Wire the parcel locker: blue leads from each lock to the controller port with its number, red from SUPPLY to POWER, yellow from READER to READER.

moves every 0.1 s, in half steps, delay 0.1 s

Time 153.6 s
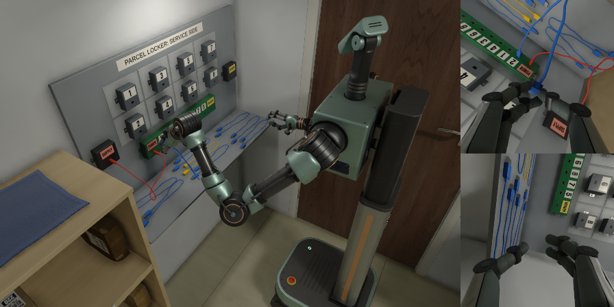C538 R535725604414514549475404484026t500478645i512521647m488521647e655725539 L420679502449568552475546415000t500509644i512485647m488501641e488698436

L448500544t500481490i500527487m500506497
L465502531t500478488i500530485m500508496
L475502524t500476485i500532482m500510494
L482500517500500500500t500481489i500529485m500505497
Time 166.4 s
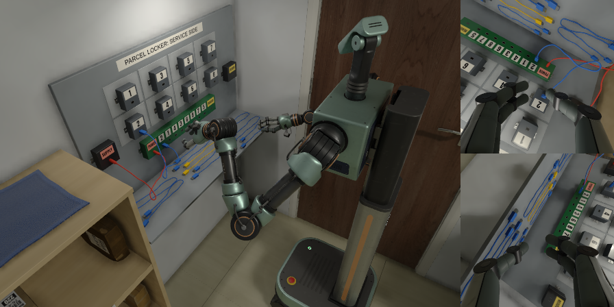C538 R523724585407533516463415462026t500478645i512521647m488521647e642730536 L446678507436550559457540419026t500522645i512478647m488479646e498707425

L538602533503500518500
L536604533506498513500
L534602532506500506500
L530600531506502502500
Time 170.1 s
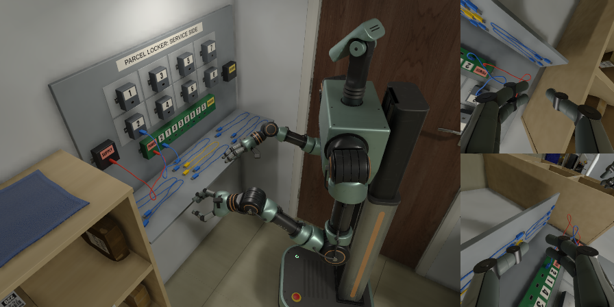C538 R479731533418538457495421439026t500478645i512521647m488521647e603732548 L453716453414540532486541410026t500522645i512478647m488479646e570732417

R475520475517466499500
R475520479515468499500
R475518481517466499500
R473516487518466502500
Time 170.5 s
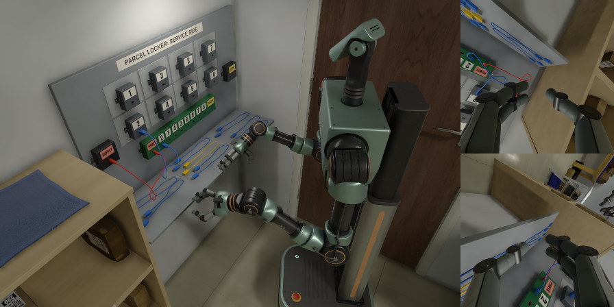C538 R473735528431544443511428431026t500478645i512521647m488521647e590733550 L453716453414540532486541410026t500522645i512478647m488479646e570732417

R470516488518466502500
R465516493518468502500
R459512497520468502500
R449510507520470504500
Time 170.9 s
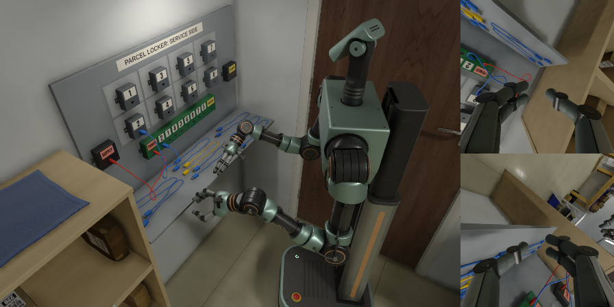C538 R466739526445551434529438427026t500478645i512521647m488521647e576731552 L453716453414540532486541410026t500522645i512478647m488479646e570732417

R438508518521470507500
R425508530523472507500
R414504539526474511500
R414500546526480511500
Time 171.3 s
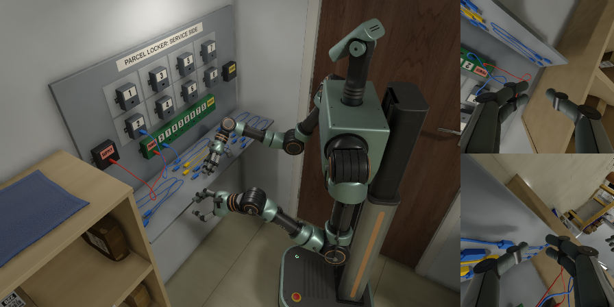C538 R453742530457559432547451427026t500478645i512521647m488521647e557724555 L453716453414540532486541410026t500522645i512478647m488479646e570732417

R419498549524486510500
R431496545520490509500
R443498538516494507500
R457500528513496506500
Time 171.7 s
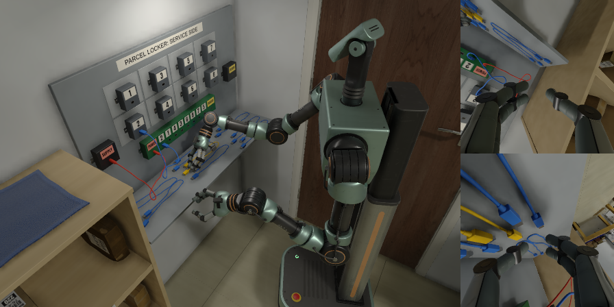C538 R436742539459567437558466426026t500478645i512521647m488521647e539712559 L453716453414540532486541410026t500522645i512478647m488479646e570732417

R468502521511498506500
R477504512
R489506503504500501500
R496502499
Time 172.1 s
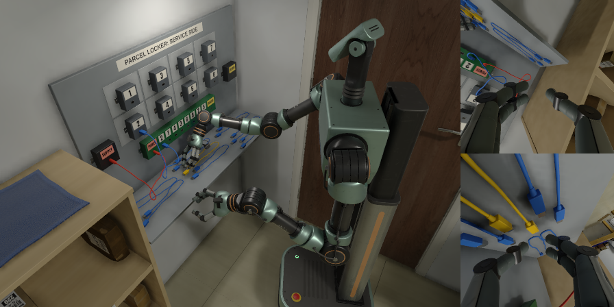C538 R430743543459569441560472425026t500478645i512521647m488521647e532704560 L453716453414540532486541410026t500522645i512478647m488479646e570732417

hold
hold
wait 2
R503518497500498500500
R504534495i500499500m500499500
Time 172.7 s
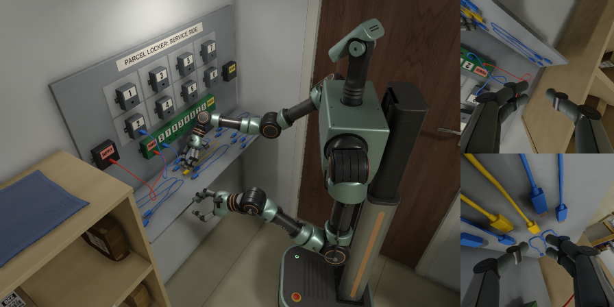C538 R429743543458569441561473425026t500478645i512521647m488521647e532703560 L453716453414540532486541410026t500522645i512478647m488479646e570732417

R504538495500498500500t500504499i500496499m500496499
R503526499t500503500i500497500m500497500
R502516501t500506498i500495498m500495498
R502508501t500518493i500486495m500486495
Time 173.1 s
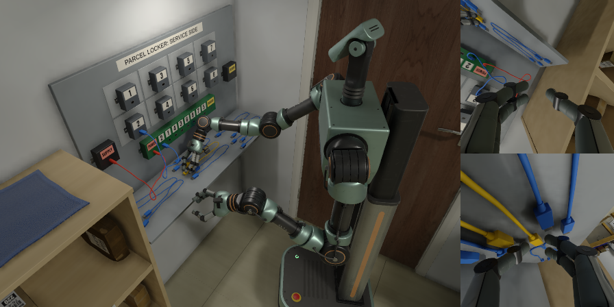C538 R430750542459569441562473426022t500480645i512519646m488519646e531703560 L453716453414540532486541410026t500522645i512478647m488479646e570732417

Rt500528485i500477490m500477490
Rt500526486i500478491m500479491
Rt500517492i500479492m500488496
Rt500519489i500472487m500492496
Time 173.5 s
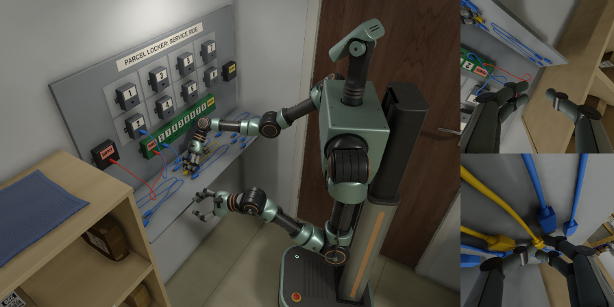C538 R429751543459569441562473426000t500492640i512516645m488501639e531702560 L453716453414540532486541410026t500522645i512478647m488479646e570732417

Rt500520488i500470485m500492496
R505492497t500522487i500469485m500490495
R505480497
R506468496t500520489i500470486m500492497
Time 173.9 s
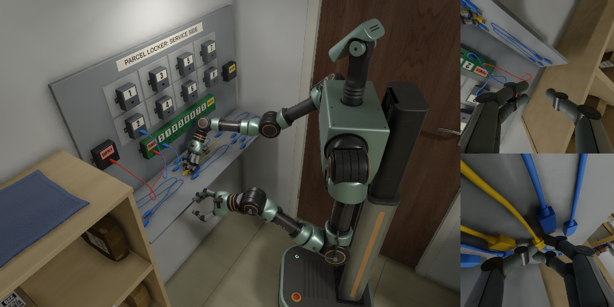C538 R430751543459570441561473426000t500492641i512516646m488499639e531703560 L453716453414540532486541410026t500522645i512478647m488479646e570732417

R508462494t500515493i500473488m500496499
R508474496t500509497i500477491m500501501
R504488499t500505499i500482493m500504502
hold
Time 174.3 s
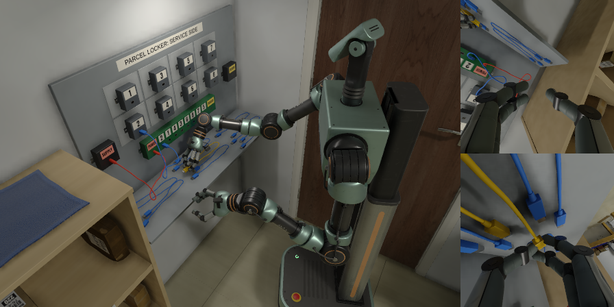C538 R431745542459570441561473426000t500491642i512516646m488499640e532705559 L453715453414540532486541410026t500522645i512478647m488479646e570732417

Rt500508497
Rt500511496i500482493m500500501
R505496497499498502500
R521490486499494504500
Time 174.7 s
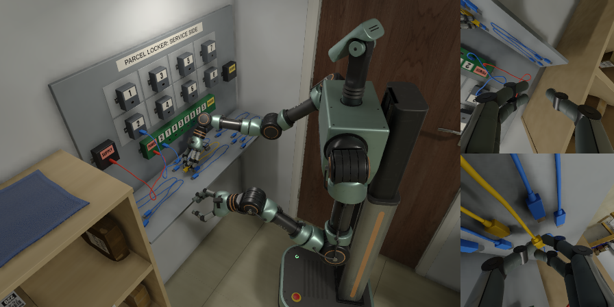C538 R431745542459570441561473426002t500490643i512515646m488502642e532705560 L453716453414540532486541410026t500522645i512478647m488479646e570732417

R543488472498490508500t500511495i500481492m500498499
R564486458496484513500
R578484448494480517500
R585482446494480517500t500515493i500477490m500496498
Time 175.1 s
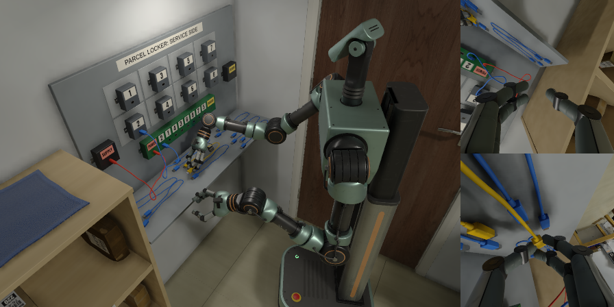C538 R438743537460566437568475431001t500490644i512515647m488501642e539712558 L453716453414540532486541410026t500522645i512478647m488479646e570732417

R587480446493482515500t500518491i500475488m500493497
R586478448494486511500t500521488i500472486m500491495
R584476449496490507500t500524486i500469484m500490494
R561478461497500501500t500527483i500467482m500488493
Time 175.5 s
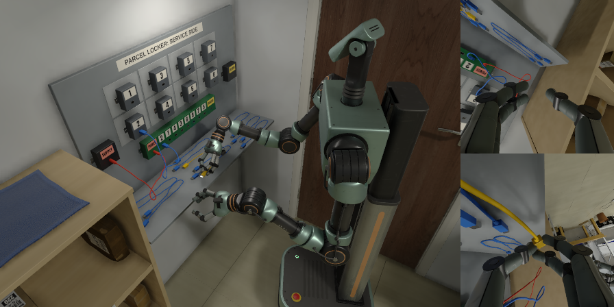C538 R455739526461560430578481440000t500491644i512515647m488498641e554723553 L453716453414540532486541410026t500522645i512478647m488479646e570732417

R538484473499506497500t500527483i500466481m500488493
R518490485499506496500t500525484i500466482m500490494
Rt500520489i500470485m500495497
R502498501t500514493i500474488m500499499
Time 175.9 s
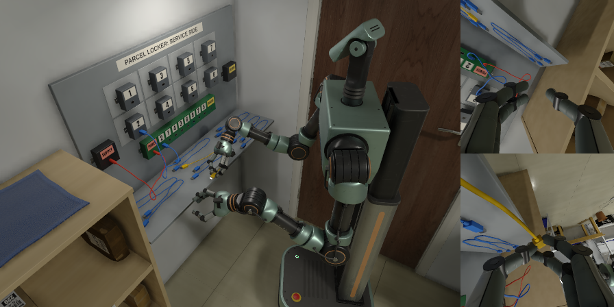C538 R464736519460559430576480439000t500492643i512515647m488496640e562727548 L453716453414540532486541410026t500522645i512478647m488479646e570732417

Rt500509497i500478491m500503502
hold
Rt500510496m500501501 B500499500
B496491500
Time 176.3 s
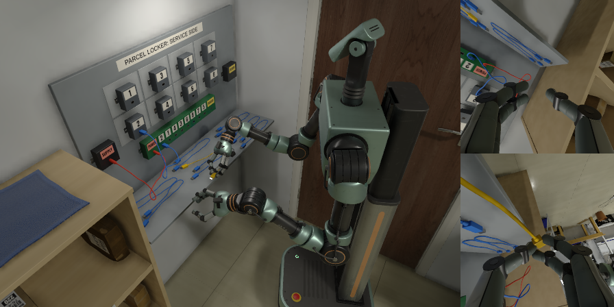C538 R464736519460560430576480439000t500490645i512514647m488499642e562727548 L453716453414540532486541410026t500522645i512478647m488479646e570732417

Rt500513494i500480491 B490478500
B484466501
B484465501
B488473501
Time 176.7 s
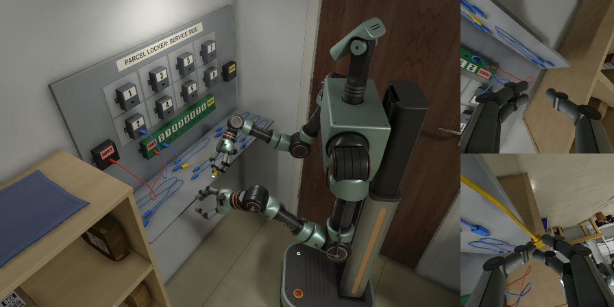C538 R468736525460560430576480439000t500489645i512514647m488499642e566727554 L457716458414540532486541410026t500522645i512478647m488479646e575732424

hold
hold
hold
hold
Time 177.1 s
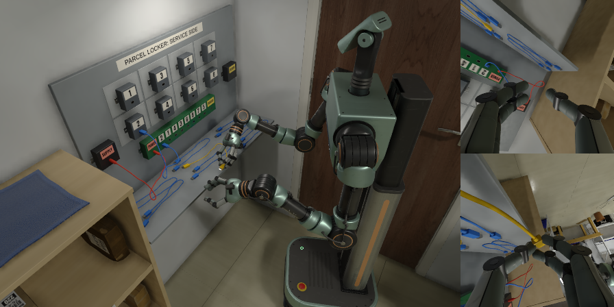C538 R473736533460559430577479439000t500490645i512514647m488499642e570727560 L463715467414540531486541410026t500522645i512478647m488479646e579732430

hold
hold
hold
hold
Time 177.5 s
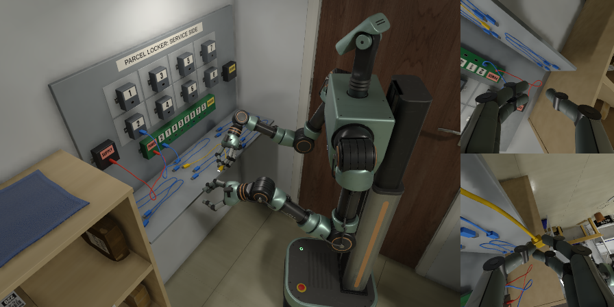C538 R473736532460559430577480439000t500490645i512514647m488499642e570727560 L462715465414540532486541410026t500522645i512478647m488479646e579732430

hold
hold
hold
R503488522501508496500
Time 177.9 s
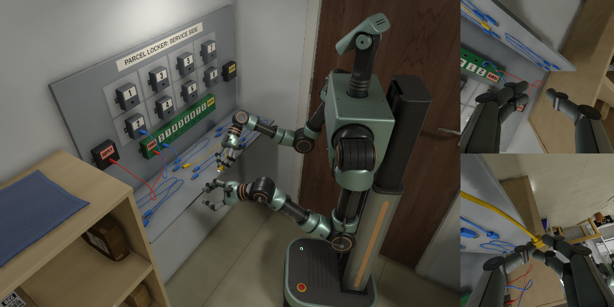C538 R472736532460560430577479439000t500490645i512514647m488499642e570727560 L462716465414540532486541410026t500522645i512478647m488479646e579732430

R503478543503516490500
R501468568503524484500
R502462578504528480500
R501460580504532480500
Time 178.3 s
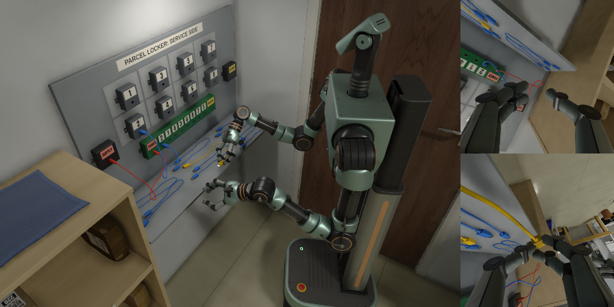C538 R473733540458563435569476431000t500490645i512514647m488499642e570726566 L462716465414540532486541410026t500522645i512478647m488479646e579732430

R499462575505534485500
R496464570504536487500
R495466568502536488500
R493468565501536490500
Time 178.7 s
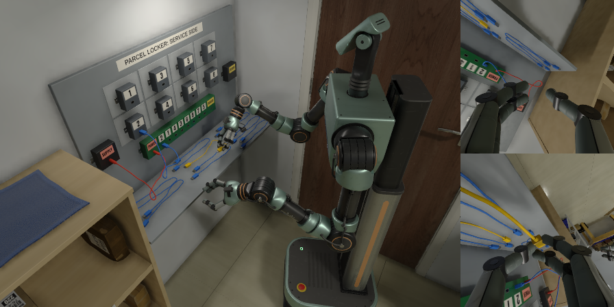C538 R472725556452570448547471417000t500490645i512514647m488499642e569723578 L462716465414540532486541410026t500522645i512478647m488479646e579732430

R491470560502536492500
R490470558502538494500
R490474556501538496500
R493474554501540498500
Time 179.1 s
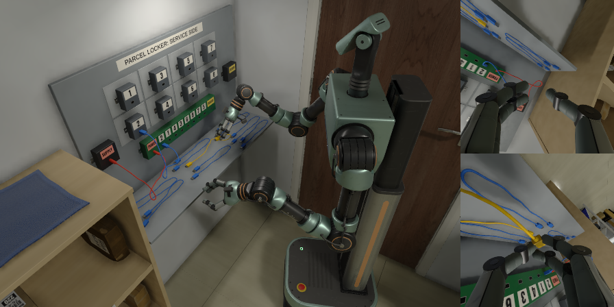C538 R470720569445574462522469407000t500490645i512514647m488499642e568720585 L462716465414540532486541410026t500522645i512478647m488479646e579732430

R494478551500538500500
R496480551499538502500
R500482551499538502500
R508486547497538501500
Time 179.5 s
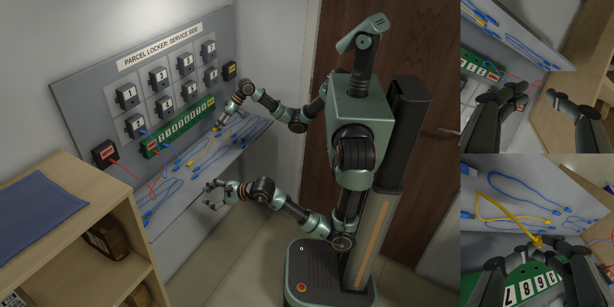C538 R468715581437575479496469405000t500490645i512514647m488499642e569719590 L462716465414540532486541410026t500522645i512478647m488479646e579732430

R515488543497538503500
R521490540497540503500
R527490538499540504500
R533492534497538503500
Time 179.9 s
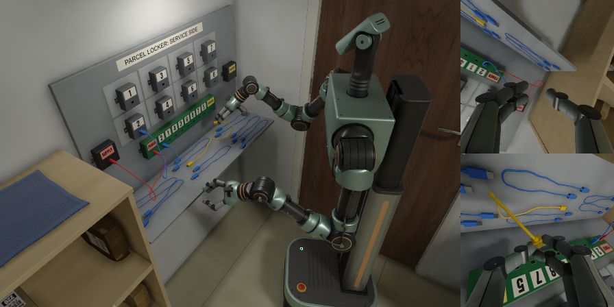C538 R470713591432573495470467410000t500490645i512514647m488499642e573718593 L462716465414540532486541410026t500522645i512478647m488479646e579732430

R540494532497538503500
R545496529496538505500
R548498528496538505500
R538500531494536506500
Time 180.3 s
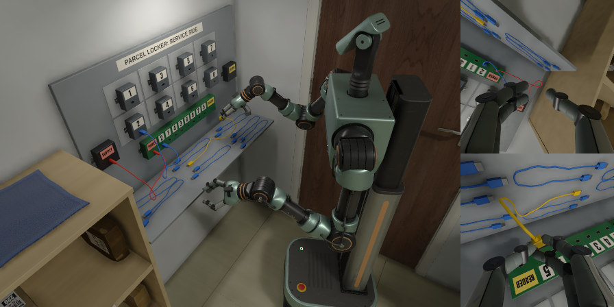C538 R478712598431572512448464422000t500490645i512514647m488499642e580719596 L462716465414540532486541410026t500522645i512478647m488479646e579732430

R524500537494534506500
R489500547496526505500
R458500552499518504500
R450500543
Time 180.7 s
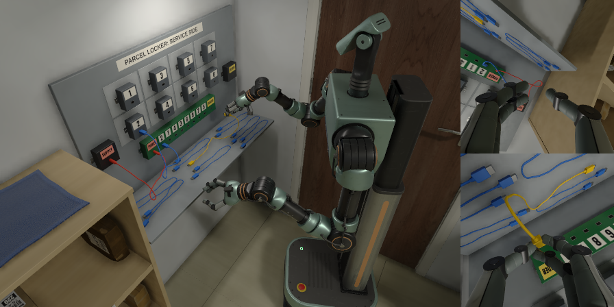C538 R482712606433570526434459438000t500490645i512514647m488499642e584718600 L462715465414540532486541410026t500522645i512478647m488479646e579732430

R461500529t500515492i500477488m500497498
R473498519t500515493i500477489
R479496514t500512495i500479491m500500499
R484496510t500511495m500501501
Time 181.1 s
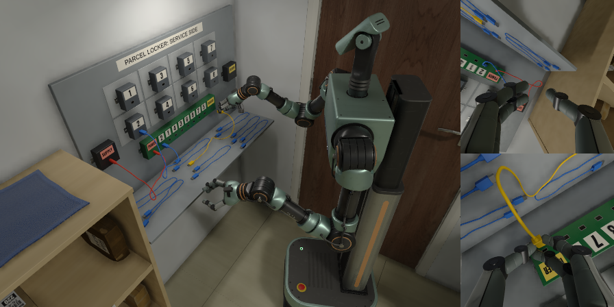C538 R473713614433569528432458440000t500490644i512514647m488498641e577717599 L462716465414540532486541410026t500522645i512478647m488479646e579732430

R489496507
hold
R500498500
R503498499499500502500
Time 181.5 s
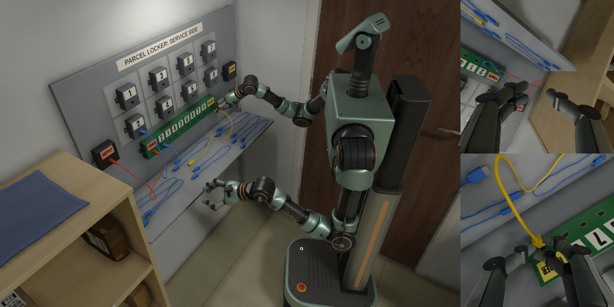C538 R470713615433569528432458440000t500489645i512514647m488499642e575716598 L462716465414540532486541410026t500522645i512478647m488479646e579732430

hold
hold
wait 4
R501496498
hold
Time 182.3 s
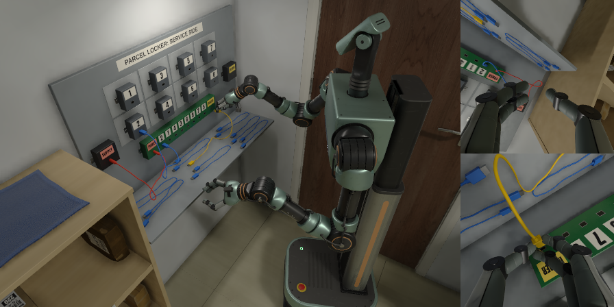C538 R470713615433569528432458440000t500489645i512514647m488499642e576716599 L462716465414540532486541410026t500522645i512478647m488479646e579732430

hold
R503498499
R502498501
R493496508506496500500
R484496516511492499500
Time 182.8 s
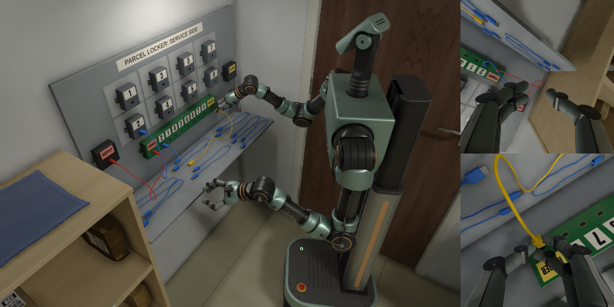C538 R470713615433569528432458440000t500489645i512514647m488499642e575716598 L462716465414540532486541410026t500522645i512478647m488479646e579732430

R482496515509494499500
R489496509
R492498504
R494498504
